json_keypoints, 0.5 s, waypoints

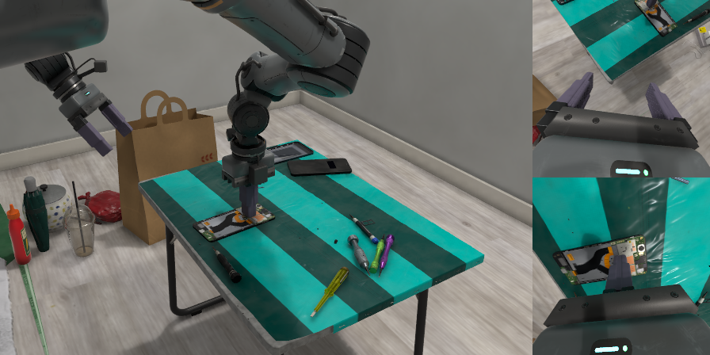R 437 -51 20, 0 0 -100, 95 -32 0, 0. L 365 260 116, 27 -58 -77, -90 -43 0, 94. Base. Camera -360 -697 637, 70 53 -47, 60 -80 0
{"right": {"points": [437.0, -51.7, 139.5, 427.2, -48.2, 19.6, 446.1, -54.7, 19.5]}, "left": {"points": [332.7, 330.3, 208.1, 313.9, 236.1, 116.4, 417.0, 284.6, 116.2]}, "base": [0.0, 0.0, 0.000]}

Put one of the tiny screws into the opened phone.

{"right": {"points": [457.6, -99.3, 159.5, 445.0, -90.5, 39.5, 472.8, -104.2, 39.6]}, "left": {"points": [331.8, 329.9, 208.8, 313.1, 235.6, 117.1, 416.2, 284.2, 116.9]}, "base": [-0.1, -0.4, 0.000]}
